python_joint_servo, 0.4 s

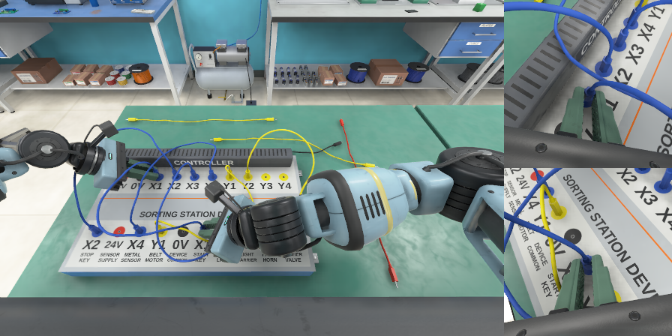R joints 93 21 -98 125 -144 55 45, 351 96 916, 27 65 -71, 94 -34 4, 11. L joints 99 69 -95 106 -71 39 -49, 503 260 917, 29 -62 -73, -93 -35 -8, 11. Torso joints 450. Base. Head 0 51. Camera 164 0 1358, 63 0 -78, 0 -100 0
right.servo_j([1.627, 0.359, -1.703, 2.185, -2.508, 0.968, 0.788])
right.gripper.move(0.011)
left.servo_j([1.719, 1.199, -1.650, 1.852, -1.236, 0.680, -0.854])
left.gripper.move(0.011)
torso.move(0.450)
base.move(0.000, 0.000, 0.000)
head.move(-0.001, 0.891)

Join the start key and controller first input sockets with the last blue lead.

right.servo_j([1.625, 0.358, -1.708, 2.180, -2.510, 0.971, 0.786])
right.gripper.move(0.000)
left.servo_j([1.724, 1.198, -1.650, 1.850, -1.245, 0.689, -0.848])
left.gripper.move(0.026)
